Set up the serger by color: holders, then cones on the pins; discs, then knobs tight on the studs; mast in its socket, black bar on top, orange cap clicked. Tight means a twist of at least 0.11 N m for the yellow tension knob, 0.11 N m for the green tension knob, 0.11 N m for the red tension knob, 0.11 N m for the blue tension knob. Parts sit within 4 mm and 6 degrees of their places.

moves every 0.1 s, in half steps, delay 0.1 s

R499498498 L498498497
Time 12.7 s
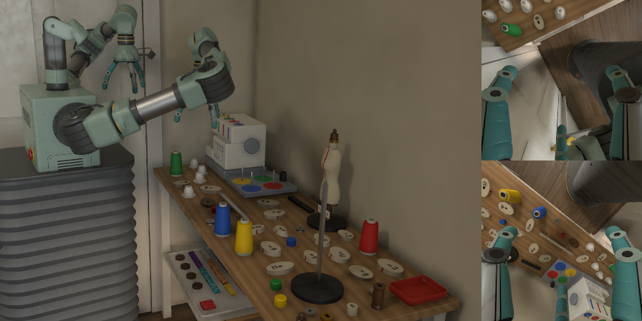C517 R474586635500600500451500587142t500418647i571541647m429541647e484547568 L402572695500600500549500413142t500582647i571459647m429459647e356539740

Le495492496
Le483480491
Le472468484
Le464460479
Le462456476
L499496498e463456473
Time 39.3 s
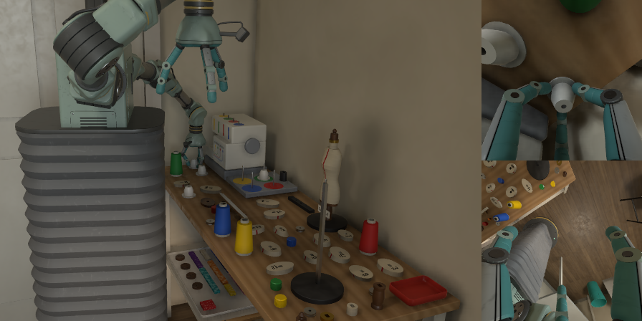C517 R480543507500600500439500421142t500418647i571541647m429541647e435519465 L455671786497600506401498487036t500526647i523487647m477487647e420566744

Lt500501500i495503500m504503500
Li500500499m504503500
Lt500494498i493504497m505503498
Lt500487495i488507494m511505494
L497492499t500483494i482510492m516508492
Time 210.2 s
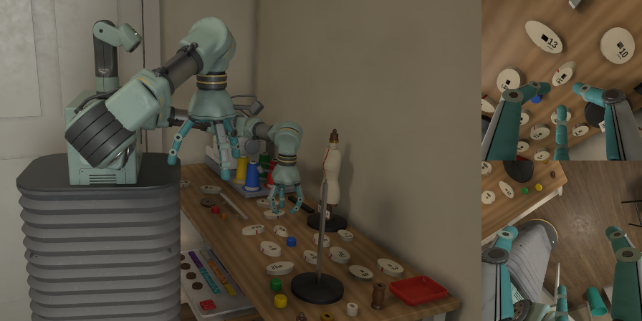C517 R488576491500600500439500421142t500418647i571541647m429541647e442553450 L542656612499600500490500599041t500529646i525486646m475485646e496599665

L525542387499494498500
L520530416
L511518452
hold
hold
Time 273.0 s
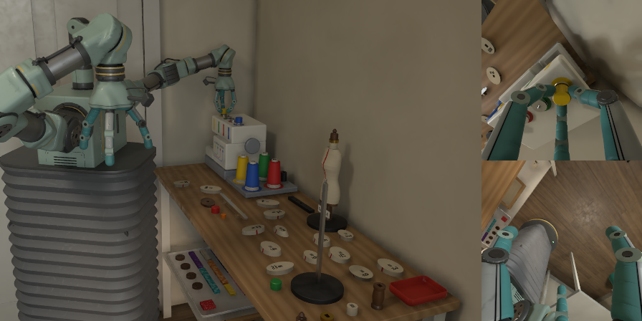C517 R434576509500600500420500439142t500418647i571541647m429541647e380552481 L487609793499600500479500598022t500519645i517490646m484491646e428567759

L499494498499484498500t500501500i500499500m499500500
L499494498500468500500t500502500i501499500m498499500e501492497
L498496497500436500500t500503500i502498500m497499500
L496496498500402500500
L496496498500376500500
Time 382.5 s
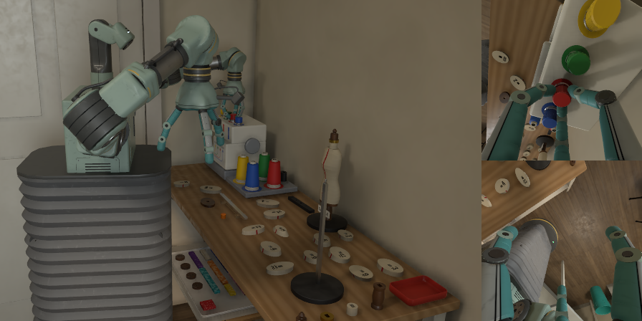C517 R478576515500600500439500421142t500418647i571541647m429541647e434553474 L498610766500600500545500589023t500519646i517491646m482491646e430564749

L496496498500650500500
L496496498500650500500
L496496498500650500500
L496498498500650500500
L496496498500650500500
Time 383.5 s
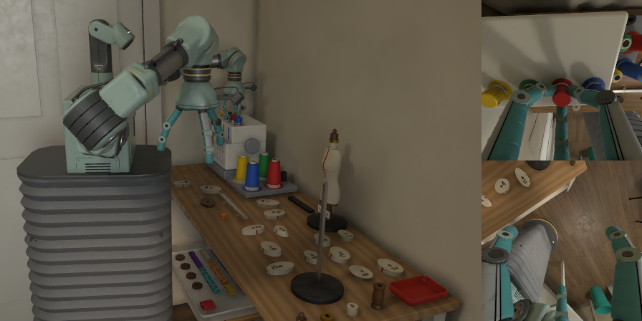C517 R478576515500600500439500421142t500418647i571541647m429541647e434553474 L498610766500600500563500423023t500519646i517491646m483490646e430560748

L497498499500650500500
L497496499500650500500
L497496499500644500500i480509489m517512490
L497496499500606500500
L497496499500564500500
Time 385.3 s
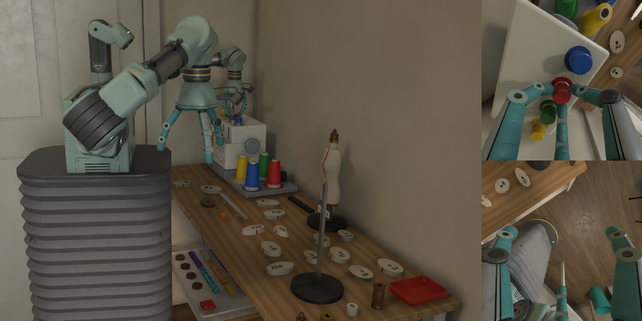C517 R478576515500600500439500421142t500418647i571541647m429541647e434553474 L498609766500600500499500400033t500524646i521488646m478488647e430558747

L497498499500348500500
L496498498500346500500
L496498498500346500500
L497496499503346501500
L497498499501346502500
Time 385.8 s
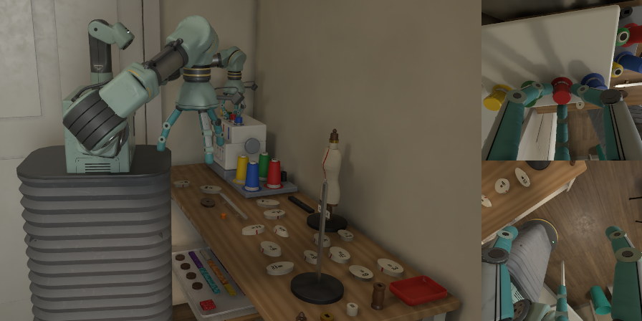C517 R478576515500600500439500421142t500418647i571541647m429541647e434553474 L498609766500600500584500446034t500525646i521488647m478488647e430561748

L497496499501346502500
L499496498500346500500
L497498499500346500500
L497498499502346499500
L497498499502346499500
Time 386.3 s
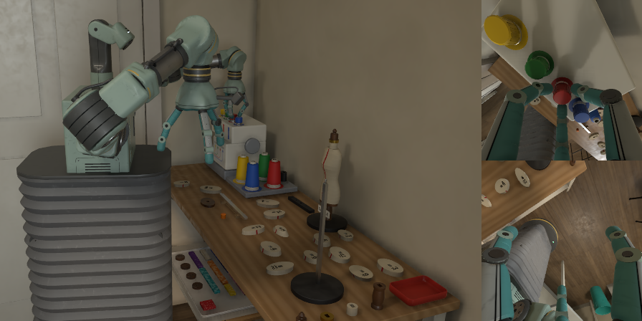C517 R478576515500600500439500421142t500418647i571541647m429541647e434553474 L498609766500600500590500543034t500525646i522488647m478488647e431563748

L497498499500346500500
L497496499500346500500
L497498499500346500500
L499496498500346500500
L499498498500346500500
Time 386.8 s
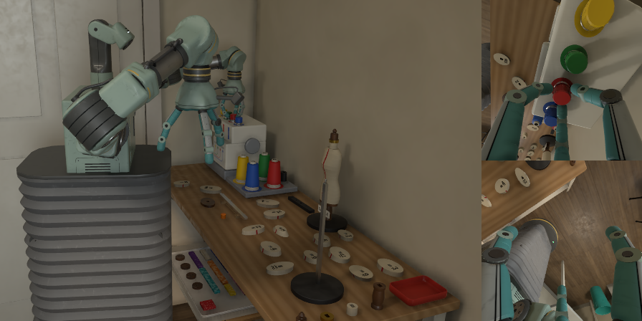C517 R478576515500600500439500421142t500418647i571541647m429541647e434553474 L498609767500600500510500599034t500525646i522488647m478488647e431565749

L497498499500344500500
L497498499500344500500
L497498499500346500500
L497498499500346500500
L497498499500346500500
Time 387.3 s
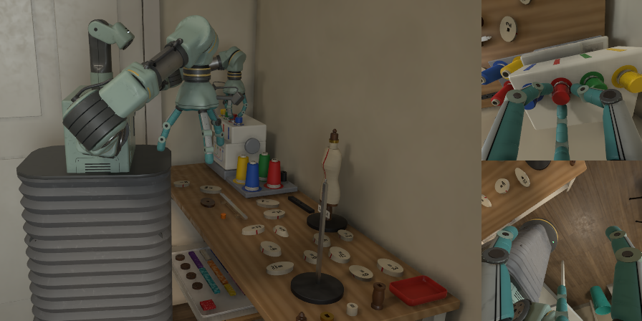C517 R478576515500600500439500421142t500418647i571541647m429541647e434553474 L498609766500600500420500561034t500525646i522488647m478488647e432568749

L496498498500346500500e509506499
L498496497500346500500
L499496498500346500500
L499496498500354500500
L499498498500390500500
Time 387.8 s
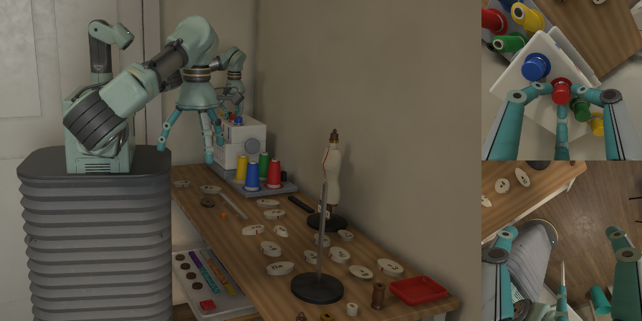C517 R478576515500600500439500421142t500418647i571541647m429541647e434553474 L498609766500600500407500464034t500525646i522488647m478488647e432570749

L497498499
hold
hold
L497498499500498500500
hold
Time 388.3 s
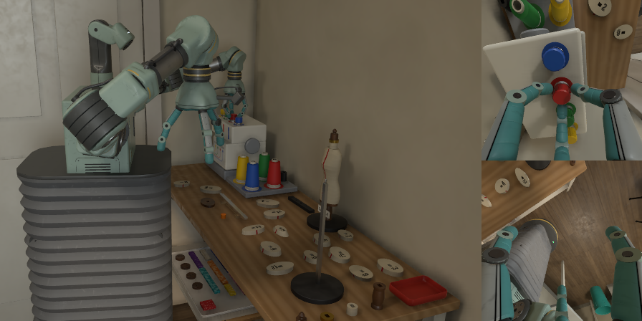C517 R478576515500600500439500421142t500418647i571541647m429541647e434553474 L498609766500600500427500432034t500525646i522488647m478488647e432571749

hold
L497502499500502500500t500497501i496502500m504502500
L497504499500506500500i495503500m505502500
L497504499500510500500t500496501i495503500m505502500
L497502499500518500500t500495500i499501500m505502500
L497500499500534500500t500494500m501500500
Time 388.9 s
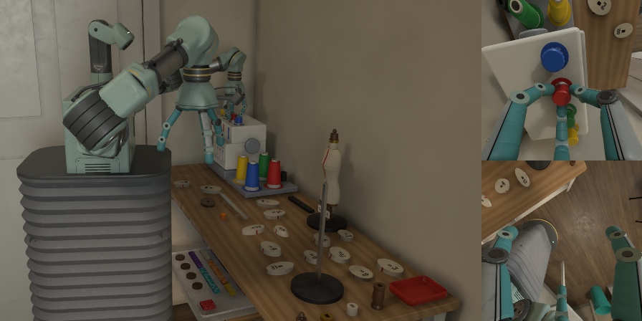C517 R478576515500600500439500421142t500418647i571541647m429541647e434553474 L498610766500600500424500435026t500521647i518489647m482490647e432571749

L497498499500556500500t500496498i495503497m504502498
L499498498500590500500t500492496i486508494m511507494
L500500500500618500500t500487493i480512489m518511490
L500498500500636500500t500485492i479513488m520512488
L498498501499646498500i481512489m520510489
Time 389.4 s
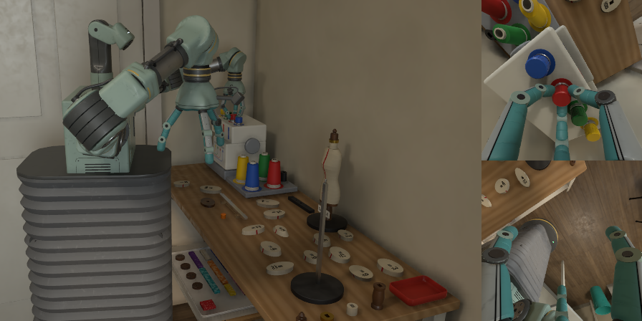C517 R479576515500600500439500421142t500418647i571541647m429541647e434553474 L498610766500600500401500486023t500519646i516490646m483491646e432570749

L499496498499648498500t500485493
L499496498499650498500
L499496498500650500500
L499496498500650500500
L499496498500650500500
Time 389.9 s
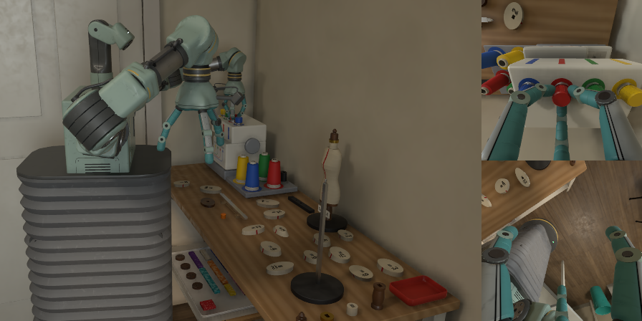C517 R478576515500600500439500421142t500418647i571541647m429541647e434553474 L498610766500600500434500575023t500519646i517490646m484490646e431567749

L499496498500650500500
L498496497500650500500
L498496497500650500500
L498496497500650500500
L498496497499650498500
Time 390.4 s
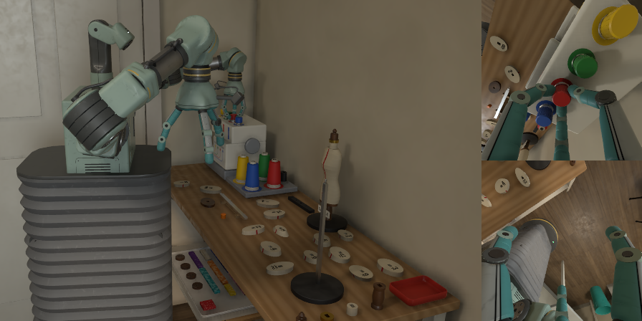C517 R478576515500600500439500421142t500418647i571541647m429541647e434553474 L498610766500600500527500596022t500519646i517490646m484490646e431565749

L498496497499650498500
L498496497499650498500
L496496498500650500500
L496496498500650500500
L496496498500650500500
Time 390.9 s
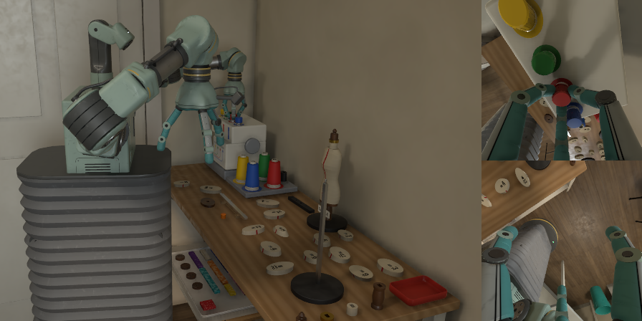C517 R478576515500600500439500421142t500418647i571541647m429541647e434553474 L498610766500600500595500530022t500519646i517490647m484490646e430562748

L496496498500650500500
L496496498500650500500
L496496498500650500500
L496496498500650500500
L497496499499650498500
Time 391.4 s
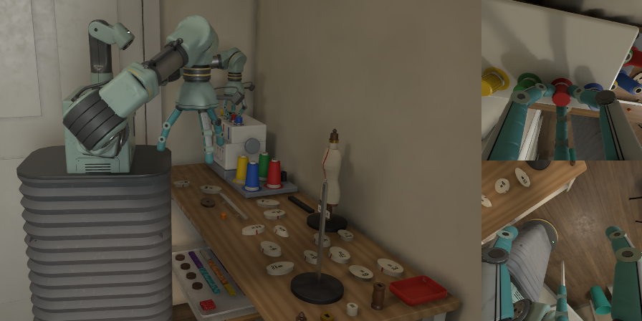C517 R478576515500600500439500421142t500418647i571541647m429541647e434553474 L498610766500600500577501437022t500519646i517490647m484490646e430560748

L497496499499652498500
L497496499499650498500
L497496499500650500500
L497498499500642500500
L497496499500606500500
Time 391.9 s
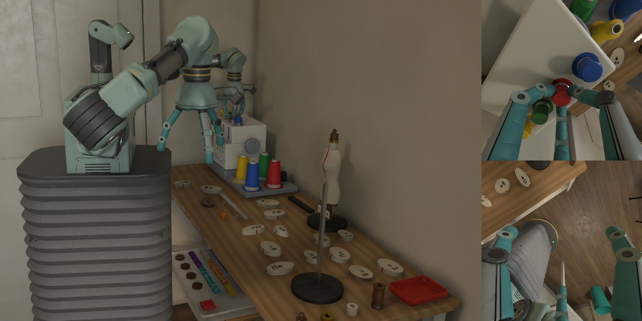C517 R478576515500600500439500421142t500418647i571541647m429541647e434553474 L498610766500600500489500401022t500519646i517490646m484490646e430559748

L497496499500564500500
Lt500488495i483509491m515510492
Lt500490496i485508493m512508494
hold
hold
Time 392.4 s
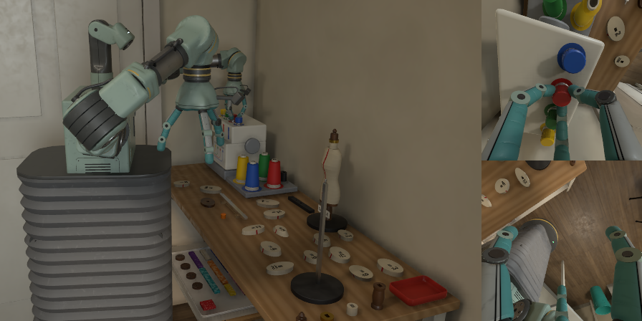C517 R478576515500600500439500421142t500418647i571541647m429541647e434553474 L498610766500600500462500407023t500520647i517490647m483491646e430558747

L497492499500498500500t500492497i489506495m510506495
L497488499500494500500t500497499i496502499m504502499
L497486499500484500500t500501500i501500500m499500500
L496488498500468500500t500502500i501499500m498499500
L496490498500436500500t500503499i502498499m497499499
L496494498500402500500t500503499i503498499m496498499
L497498499500376500500m497498500
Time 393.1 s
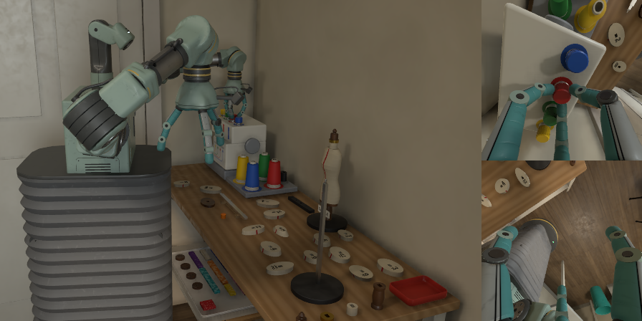C517 R478576515500600500439500421142t500418647i571541647m429541647e434553474 L498609766500600500481500402029t500523647i520489647m481489646e430558747

L497500499500364500500
L497498499500360500500
L497498499500358500500
L497498499500358500500
L499498498502358499500
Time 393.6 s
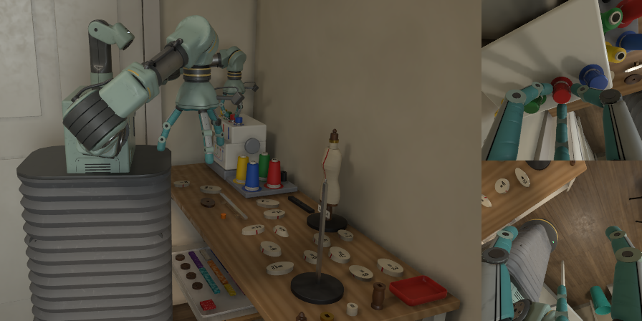C517 R478576515500600500439500421142t500418647i571541647m429541647e434553474 L498609766500600500565500424034t500525646i522487646m479488646e430560748

L499498498503358501500
L498498497501358502500
L497496499500358500500
L497496499500358500500
L497498499500358500500
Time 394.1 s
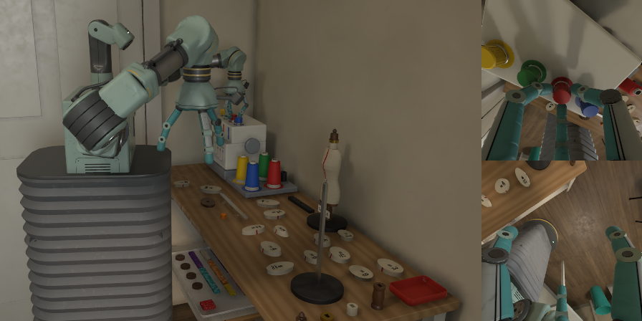C517 R478576515500600500439500421142t500418647i571541647m429541647e434553474 L498609766500600500600500508034t500525646i522487646m479488646e430562748

L497498499500358500500
L497498499500358500500
L497498499500358500500
L497496499500358500500
L499496498500358500500
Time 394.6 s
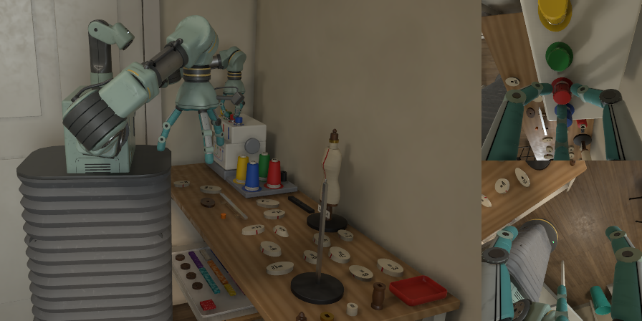C517 R478576515500600500439500421142t500418647i571541647m429541647e434553474 L498609766500600500552500585034t500525646i522487646m479488646e431564749

L499496498500358500500
L497498499501364502500
L497498499501400502500
L497498499500440500500
hold
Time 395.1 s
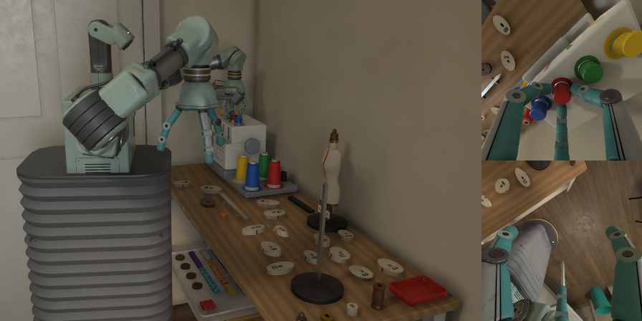C517 R478576515500600500439500421142t500418647i571541647m429541647e434553474 L498609766500600500470500595034t500525646i522487646m479488646e431566749

hold
hold
hold
L497502499500502500500t500497500i497502500m503502500
L497506499500506500500t500496500i496502500m504502500
L497506499500510500500i496502500m504502500
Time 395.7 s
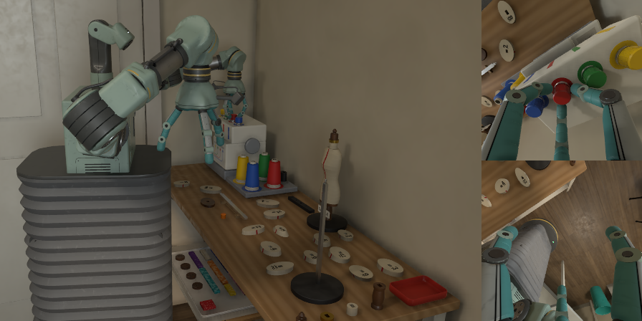C517 R478576515500600500439500421142t500418647i571541647m429541647e434553474 L498609766500600500464500593031t500523646i521488647m480488646e431567749

L497502499500518500500t500496500i496502500m504502500
L497500499500534500500t500496500i496503500m499500500
L497498499500556500500t500498499i496502498m504502498
L499500498500590500500t500491496i488508493m514508493
L499498498500618500500t500484492i480513487m523512487
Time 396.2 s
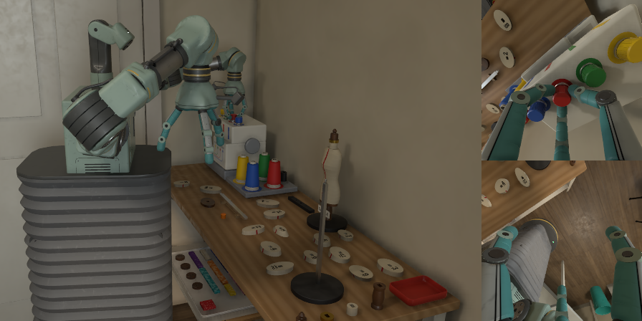C517 R478576515500600500439500421142t500418647i571541647m429541647e434553474 L498610766500600500484500599025t500520646i516489647m481490647e431566749

L500498500500638500500t500487494i485510491m519509490
L498498501500646500500i484510491m518509490
L498498501499650498500t500485493i482511489m520511489
L499498498499652498500t500484492i479512487m522512487
L499498498499652498500t500483491i478513486m523513486
